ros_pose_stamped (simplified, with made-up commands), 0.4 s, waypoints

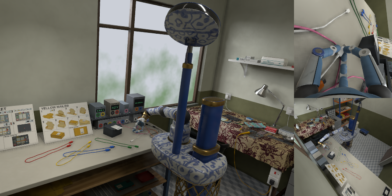R 577 -1 19, -33 81 -49, 72 55 43, 11, tips 0 -16 146, 8 5 144, -11 9 145. Base. Camera -873 1087 818, 75 -61 -26, -61 -79 9
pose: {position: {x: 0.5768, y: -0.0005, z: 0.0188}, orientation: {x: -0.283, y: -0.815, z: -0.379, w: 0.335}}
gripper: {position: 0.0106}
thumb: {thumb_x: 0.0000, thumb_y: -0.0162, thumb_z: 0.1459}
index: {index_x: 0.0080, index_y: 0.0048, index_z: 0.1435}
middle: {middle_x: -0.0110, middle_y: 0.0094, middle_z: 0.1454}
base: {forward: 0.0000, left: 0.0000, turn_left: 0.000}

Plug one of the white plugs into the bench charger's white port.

pose: {position: {x: 0.5770, y: -0.0005, z: 0.0228}, orientation: {x: -0.283, y: -0.815, z: -0.380, w: 0.335}}
gripper: {position: 0.0000}
thumb: {thumb_x: 0.0000, thumb_y: -0.0107, thumb_z: 0.1438}
index: {index_x: 0.0071, index_y: 0.0041, index_z: 0.1432}
middle: {middle_x: -0.0058, middle_y: 0.0036, middle_z: 0.1424}
base: {forward: 0.0002, left: 0.0000, turn_left: 0.000}
